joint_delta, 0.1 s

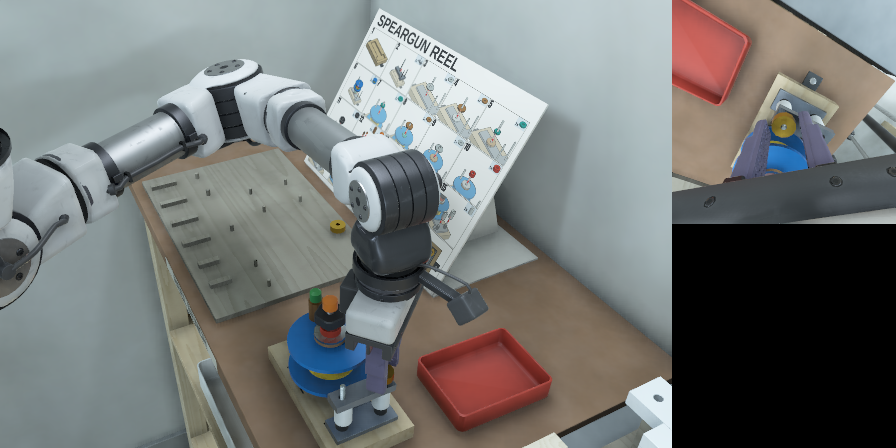R joints -18 93 78 120 81 99 137, 544 -277 956, 0 0 -100, -87 -49 0, 31. Torso joints 614. Base. Camera 191 -638 1503, 51 64 -58, 78 -62 0

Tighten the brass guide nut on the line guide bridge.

R496520512499488480204500 B500500500
